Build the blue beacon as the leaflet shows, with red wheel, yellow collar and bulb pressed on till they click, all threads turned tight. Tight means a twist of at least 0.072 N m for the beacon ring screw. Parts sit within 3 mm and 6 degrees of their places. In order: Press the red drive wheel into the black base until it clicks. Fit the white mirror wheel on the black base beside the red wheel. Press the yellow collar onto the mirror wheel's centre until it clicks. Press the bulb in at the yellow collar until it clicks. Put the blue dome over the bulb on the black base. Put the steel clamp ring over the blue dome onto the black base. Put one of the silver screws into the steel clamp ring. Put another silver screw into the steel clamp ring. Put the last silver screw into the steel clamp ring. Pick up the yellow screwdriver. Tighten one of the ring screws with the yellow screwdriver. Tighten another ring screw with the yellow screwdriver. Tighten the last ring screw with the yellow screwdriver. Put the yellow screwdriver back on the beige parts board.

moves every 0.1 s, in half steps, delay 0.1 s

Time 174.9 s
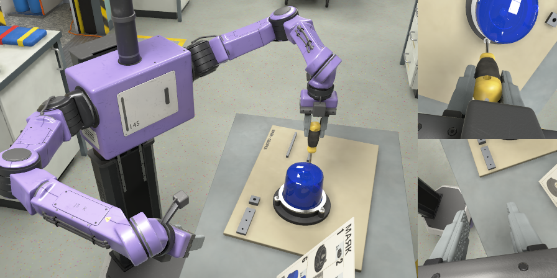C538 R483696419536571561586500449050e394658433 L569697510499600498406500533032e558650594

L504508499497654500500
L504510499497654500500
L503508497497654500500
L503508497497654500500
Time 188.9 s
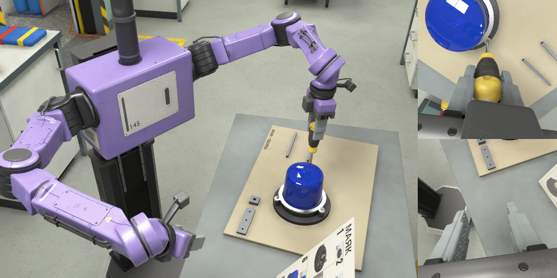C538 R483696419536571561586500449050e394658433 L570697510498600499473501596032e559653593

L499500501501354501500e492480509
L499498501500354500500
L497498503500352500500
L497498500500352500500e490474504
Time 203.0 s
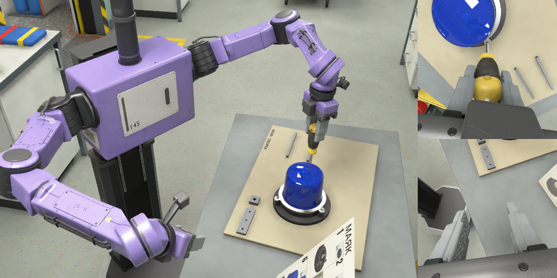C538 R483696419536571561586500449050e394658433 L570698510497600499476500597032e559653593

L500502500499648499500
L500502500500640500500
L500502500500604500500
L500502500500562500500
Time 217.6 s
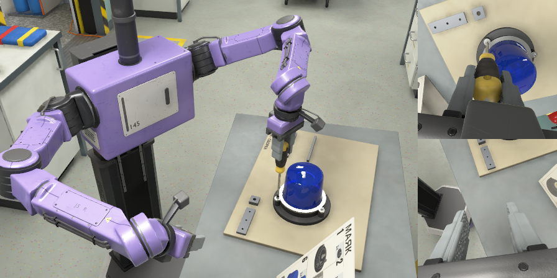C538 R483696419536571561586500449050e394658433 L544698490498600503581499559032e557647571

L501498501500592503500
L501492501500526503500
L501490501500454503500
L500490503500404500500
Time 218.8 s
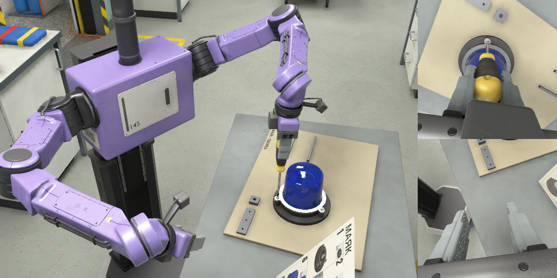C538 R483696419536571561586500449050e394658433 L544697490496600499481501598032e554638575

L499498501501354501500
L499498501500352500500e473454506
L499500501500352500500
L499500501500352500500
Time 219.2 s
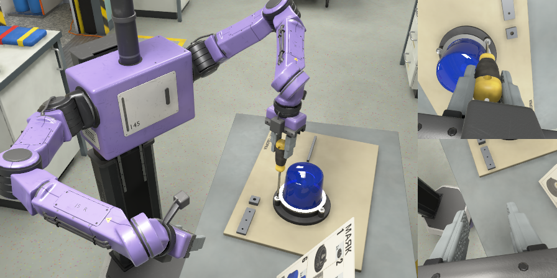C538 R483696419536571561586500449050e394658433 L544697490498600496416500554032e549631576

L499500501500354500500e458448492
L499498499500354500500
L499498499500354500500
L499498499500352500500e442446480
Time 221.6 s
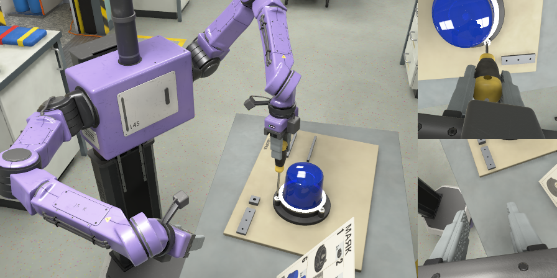C538 R483696419536571561586500449050e394658433 L543697490504600497432501427032e533615570

L503506503501654501500e567562523
L503506503501654501500
L504506502501654501500
L504506502501654501500e551562508
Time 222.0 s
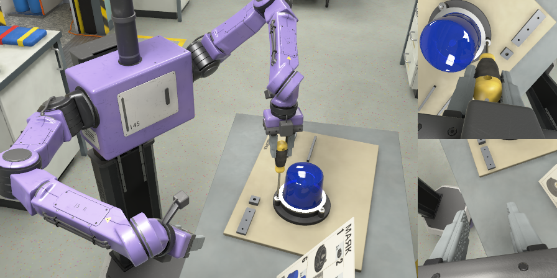C538 R483696419536571561586500449050e394658433 L543698490501600496400501501032e544624574

L504504502501654501500
L504504502499654501500
L504504502499654501500e536556498
L503504500499654501500
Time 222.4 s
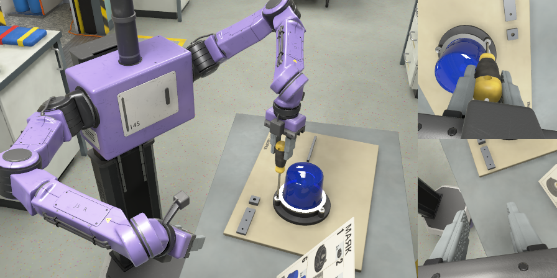C538 R483696419536571561586500449050e394658433 L544698490498600497434501575032e550633575

L503504500500654500500
L503504500500654500500e523550490
L500504500500654500500
L501504501500654500500
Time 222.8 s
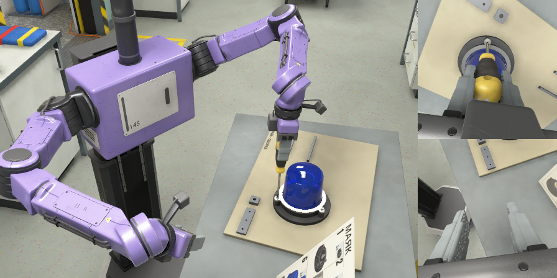C538 R483696419536571561586500449050e394658433 L544698490497600500511500599032e554640574

L501504501499654501500e518548487
L501504501500654503500
L500504500501652501500
L500502500501642501500
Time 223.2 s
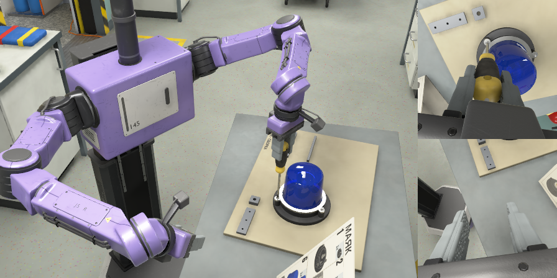C538 R483696419536571561586500449050e394658433 L544698490498600503581500559032e557647572

L500498500501592501500
L501492501500528503500e503510497
L501492501500456503500e498492504
L501492501499404501500e494476508
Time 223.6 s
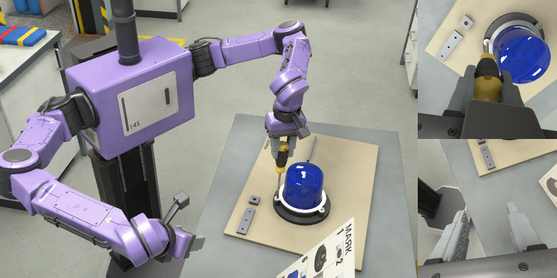C538 R483696419536571561586500449050e394658433 L544698490499600504598500518032e558650570

L501494501500372500500e489466512
L501496501500358500500
L500498503500354500500
L500498503500354500500e486462515
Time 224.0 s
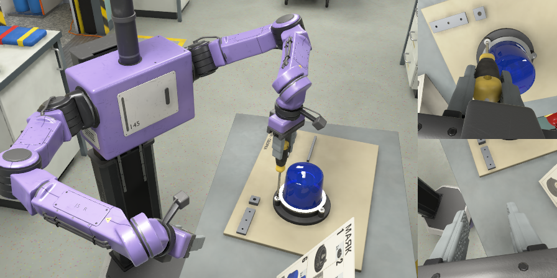C538 R483696419536571561586500449050e394658433 L544697490496600502558501582032e556645572

L500498503500354500500
L499498501501354501500
L499500501501354501500e480460510
L499500501501354501500
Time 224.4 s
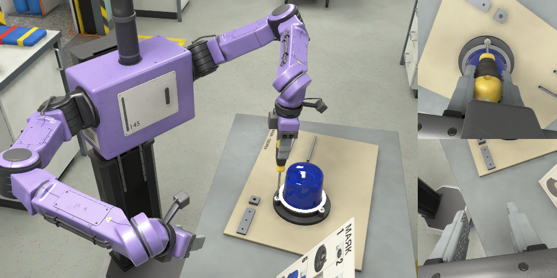C538 R483696419536571561586500449050e394658433 L544697490496600499491501600032e554640574

L499500501500352500500
L499498501500352500500e471452504
L499498501500352500500
L499498501501354501500
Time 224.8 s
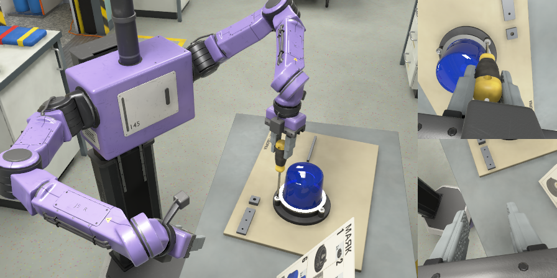C538 R483696419536571561586500449050e394658433 L544697490498600496416501554032e549631576

L500498500501354501500e458448492
L499498499501354501500
L499500499501354499500e447448483
L499500499501352499500
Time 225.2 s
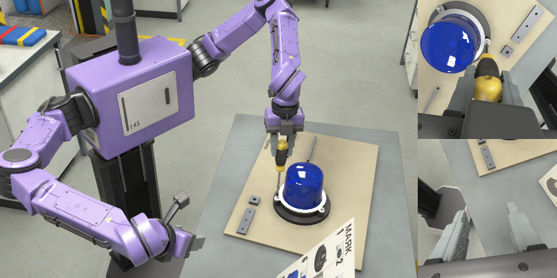C538 R483696419536571561586500449050e394658433 L544697490500600496401500487032e544624575

L500500500500352500500
L500498500500352500500e432450472
L500498500500354500500
L501498499500354500500e430460464
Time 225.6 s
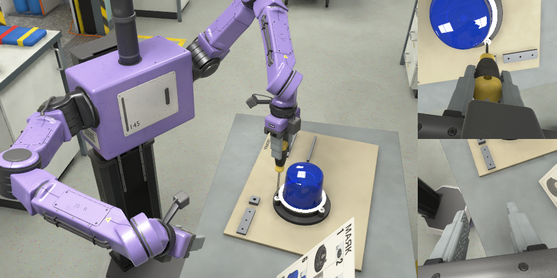C538 R483696419536571561586500449050e394658433 L543697490503600498441500419032e534616571

L501498499500354500500
L500500497500360500500e430472461
L500504500501398499500
L500510500500450497500
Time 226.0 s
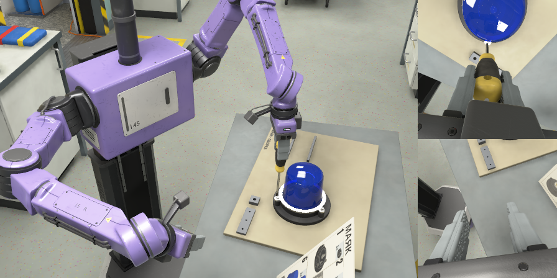C538 R483696419536571561586500449050e394658433 L543697490503600501522501403032e520609563

L501510501499522499500
L501510501499584499500e545518524
L503510503500626500500e570530536
L503510500500646500500e581538540
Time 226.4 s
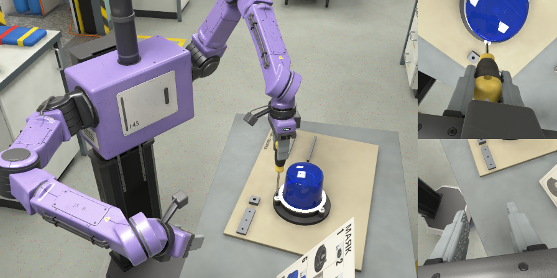C538 R483696419536571561586500449050e394658433 L543697490505600500496500400032e524610565

L504510502501652501500e584546540
L503510503501654501500e583552536
L503510503501654501500e578556533
L504510504501654501500e574560528
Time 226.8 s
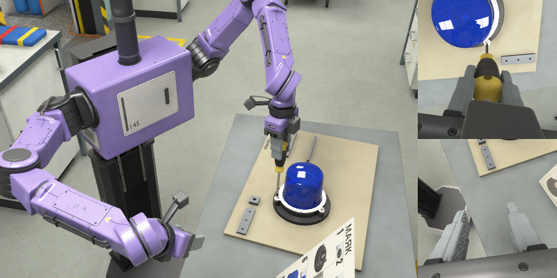C538 R483696419536571561586500449050e394658433 L543697490504600497424501435032e536617571

L504510502501654501500e570564524
L504510502500654500500e563564519
L504510502500654500500e556564514
L504510502500654500500e550562511
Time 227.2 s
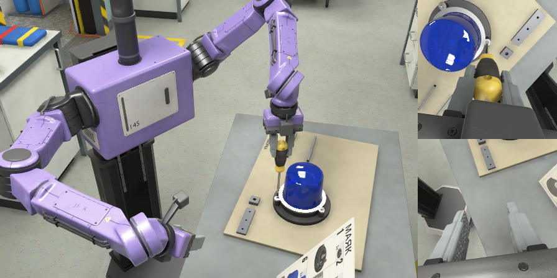C538 R483696419536571561586500449050e394658433 L543697490501600496400501501032e543624574

L504510502499654501500e545562505
L506510500500654503500e541560501
L506510500500656503500e536558498
L504510499499656501500e532554493
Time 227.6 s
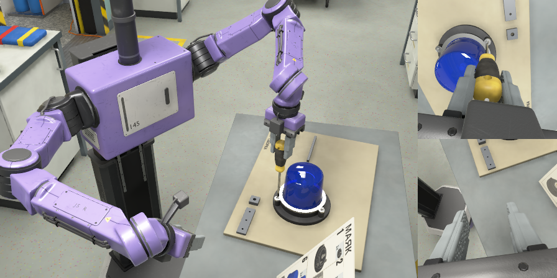C538 R483696419536571561586500449050e394658433 L544697490498600497433501575032e550633575

L503510500499654501500e527552492
L501510499499654501500e525550491
L501510499499654501500e522550488
L503510497499654501500e519548488
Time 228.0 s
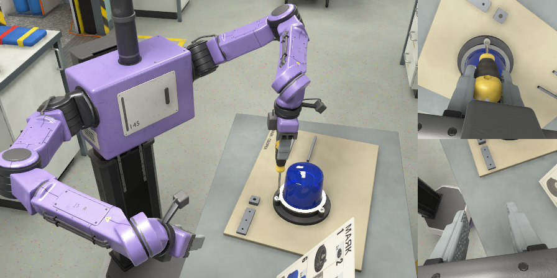C538 R483696419536571561586500449050e394658433 L544697490497600501511500599032e554640574

L503510497499654501500e519550488
L503510497500654503500
L501510499498654504500
L501510499498646504500
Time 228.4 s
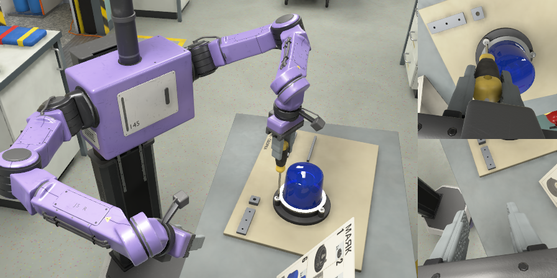C538 R483696419536571561586500449050e394658433 L544697490499600504581498559032e557646571

L500510500498608504500
hold
L500510500498528504500
hold
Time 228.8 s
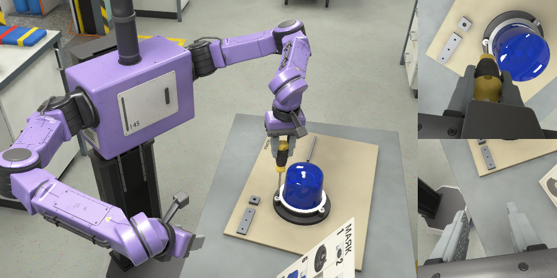C538 R483696419536571561586500449050e394658433 L544697490501600504600499508032e558650570

hold
hold
hold
L500500500
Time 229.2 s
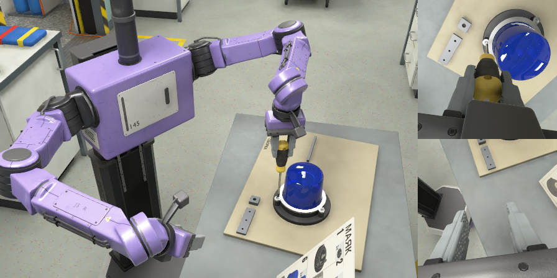C538 R483696419536571561586500449050e394658433 L544698490501600504600499505032e558650570

L501488499
L500486500501500501500
L500486500504494499500e498496491
L500494500504458499500
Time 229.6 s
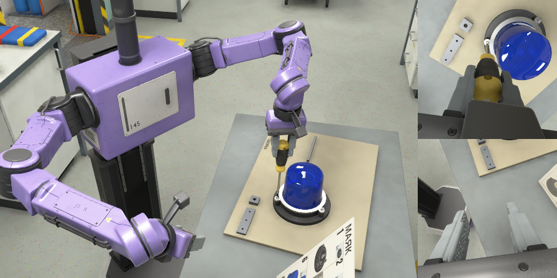C538 R483696419536571561586500449050e394658433 L544697490499600504600501505032e558650570

L500498500503416500500
L503500500500384500500
L501498501500368500500e489466512
L501498501500364500500
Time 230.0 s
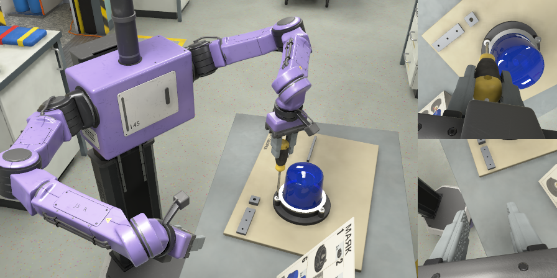C538 R483696419536571561586500449050e394658433 L544696490497600505588500547032e557647570

L500498503500362500500
L501498501500360500500e488466516
L501500501501360501500
L499500501501360501500
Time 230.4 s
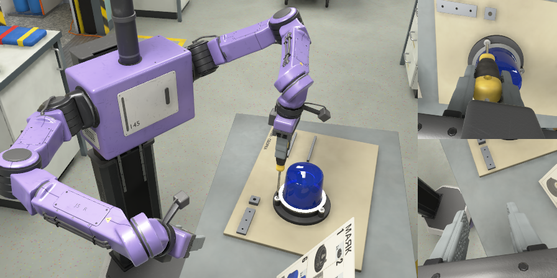C538 R483696419536571561586500449050e394658433 L544696490495600502531500595032e555642572

L499500501501362501500e481462515
L499498501501362499500
L499498501500362500500e477460513
L499498501500360500500
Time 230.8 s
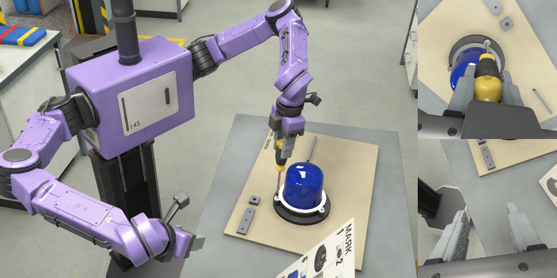C538 R483696419536571561586500449050e394658433 L544696490495600498457500590032e552636575

L499498501500360500500e471456507
L499498501501360501500
L499500501501360501500
L500500500500360500500e454448493
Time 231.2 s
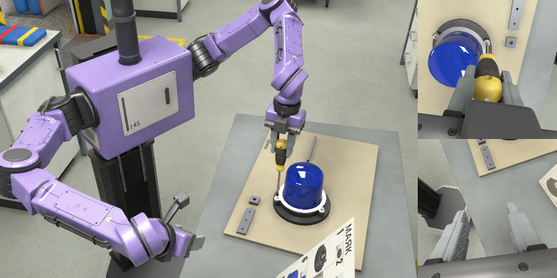C538 R483696419536571561586500449050e394658433 L544696490498600495406500535032e548629576

L499500499500362500500
L499498499500362500500
L499498499500360500500e436446477
L500498500500360500500
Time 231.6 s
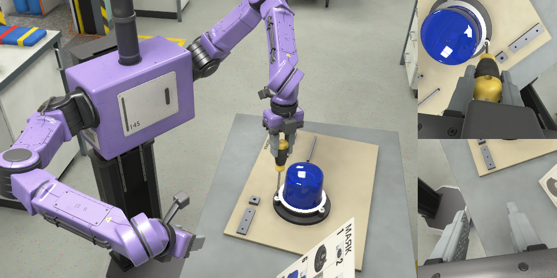C538 R483696419536571561586500449050e394658433 L544696490502600495408500460032e540620574

L500498500500360500500
L500498500500360500500e427458463
L500498500500360500500
L500500500500362500500
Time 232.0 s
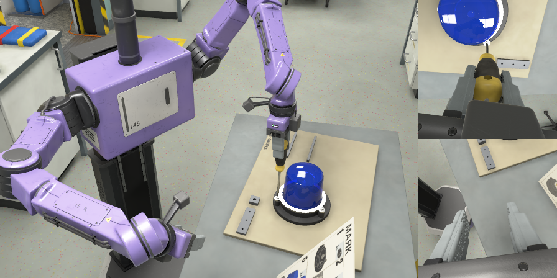C538 R483696419536571561586500449050e394658433 L543696490505600498462500407032e528612569

L501500499500368500500e432478457
L501500499500404500500
L501500499
L500502500500478500500
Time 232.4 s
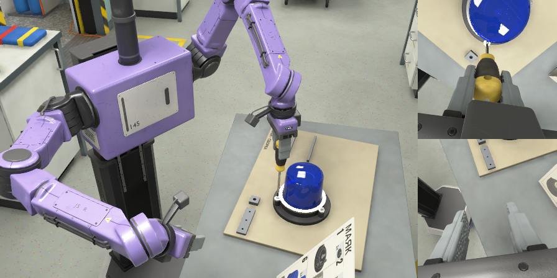C538 R483696419536571561586500449050e394658433 L544696490506600501527500404032e518608563

hold
hold
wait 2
L500502500
L501506499
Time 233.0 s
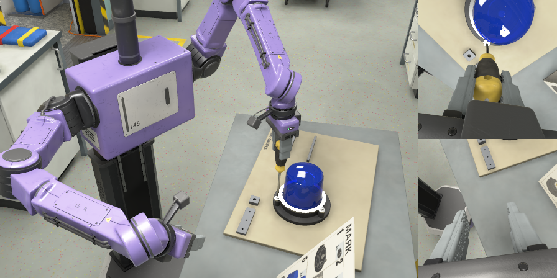C538 R483696419536571561586500449050e394658433 L544697490505600502532500405032e516608562

L501508499
L500510500
hold
L500504500
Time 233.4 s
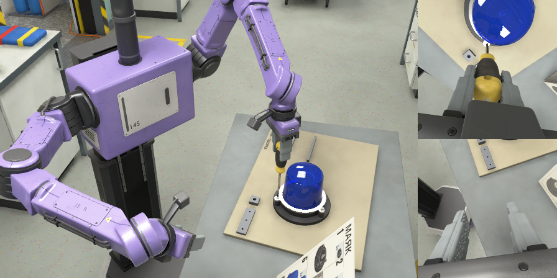C538 R483696419536571561586500449050e394658433 L544698490505600502532500405032e517608561

hold
hold
L500504500500546500500
L500504500500592500500e549514531
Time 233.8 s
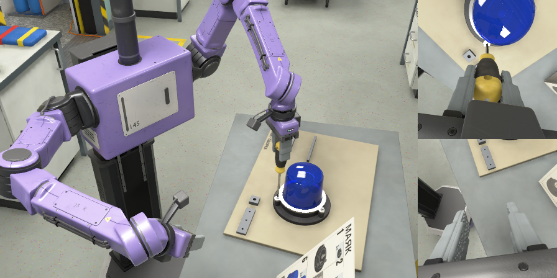C538 R483696419536571561586500449050e394658433 L544698490505600502532500405032e517608561

L500504503500630500500
L503504503499644501500
L503502503499650501500e587542549
L501502501499652501500
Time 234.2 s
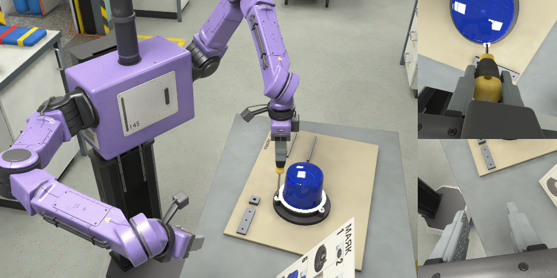C538 R483696419536571561586500449050e394658433 L543698490506600499476500403032e525611566

L501502501500652500500e586556539
L501500501500652500500
L503500500499652501500
L504500502499652501500e567566523
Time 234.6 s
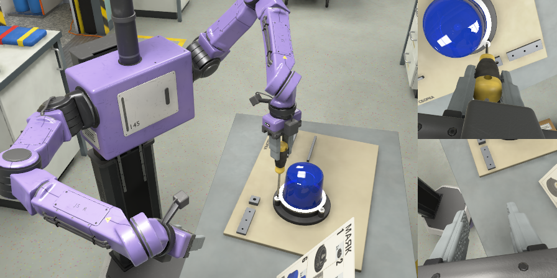C538 R483696419536571561586500449050e394658433 L543698490504600495412501452032e537618573

L503500500499652501500
L503500500499650501500
L503500500499650501500e545560502
L501500499499650501500
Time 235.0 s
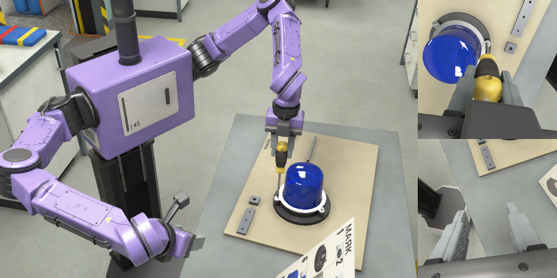C538 R483696419536571561586500449050e394658433 L544698490498600495406500533032e547628575

L500500500499652501500
L500500500499652501500e529550490
L500500500499652501500
L500500500499650501500
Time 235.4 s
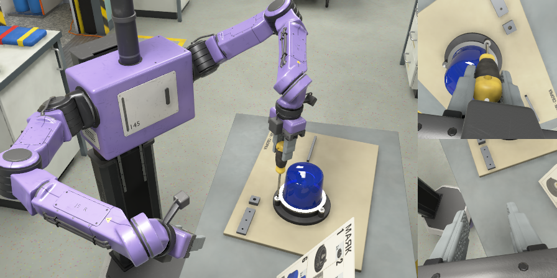C538 R483696419536571561586500449050e394658433 L544698490495600498461500592032e552636574

L500500500499650501500e519544485
L500500500499650501500
L500500500499652501500
L499500499500652500500e514540482
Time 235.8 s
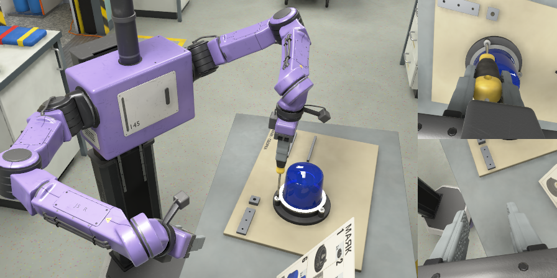C538 R483696419536571561586500449050e394658433 L544698490495600503551500586032e556644571

L499500499500652500500
L499500499500642500500
L500500500500604500500
L500500500500560500500
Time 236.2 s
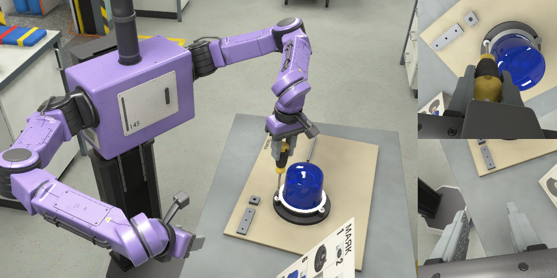C538 R483696419536571561586500449050e394658433 L544698489498600506595500531032e557649569

hold
hold
hold
hold
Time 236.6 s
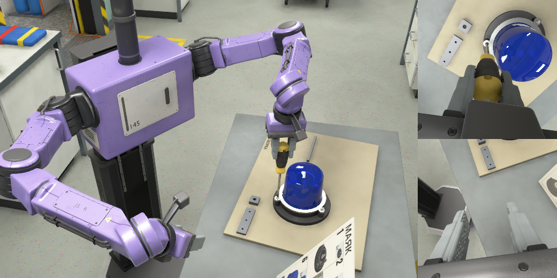C538 R483696419536571561586500449050e394658433 L544698489500600506600500505032e558650569

L501496501500484500500
L500492503500464500500
L500490503500426500500e495484507
L500494503500394500500
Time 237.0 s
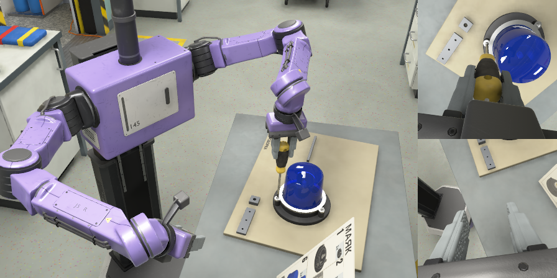C538 R483696419536571561586500449050e394658433 L544698489499600506599500516032e558650569

L500496500500370500500
L500498500500360500500
L500498500500356500500e488464516
L500498503500354500500
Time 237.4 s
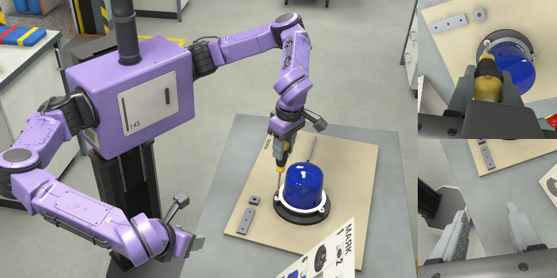C538 R483696419536571561586500449050e394658433 L544697489495600503558500581032e556643571

L500498503500352500500
L500498503501352501500
L499498501501354501500e482462516
L499500501500354500500
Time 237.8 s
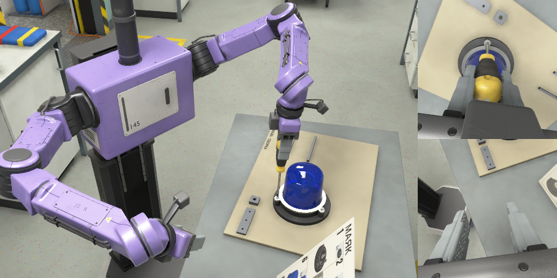C538 R483696419536571561586500449050e394658433 L544697490494600499491500600032e554639574

L499500501500354500500
L499500501500354500500e470454508
L499498501500354500500
L499498501501354501500
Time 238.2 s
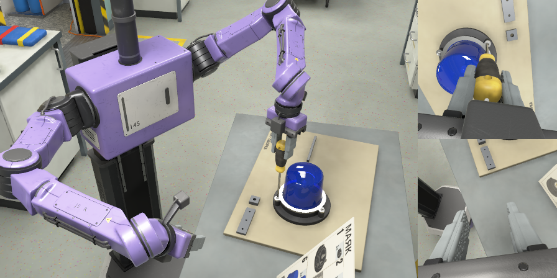C538 R483696419536571561586500449050e394658433 L544697490497600495422500563032e550632576

L499498499501352501500e454444493
L499498499500352500500
L499500499500352500500e444444483
L500500500500354500500
